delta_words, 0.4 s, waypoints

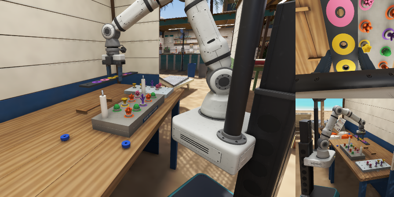R -174 135 771, -1 100 0, 92 1 -40, 54. Base. Camera 314, -1 31 95, 100 2 0

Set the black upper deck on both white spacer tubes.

R right 62 up 6 near 28 tipaway 0 close 10 B500500500
